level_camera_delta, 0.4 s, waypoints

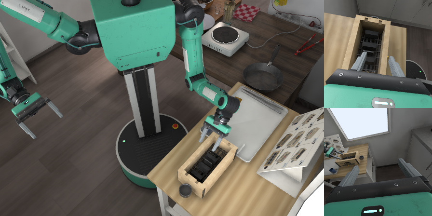R -483 815 589, 69 40 -60, -66 1 -75, 110. L 141 1086 645, -43 77 -48, -74 1 68, 62. Base. Camera 1242, -5 78 62, 100 6 0

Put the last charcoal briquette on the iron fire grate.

R500500500500500500500 L567519638508503494500 B500500500
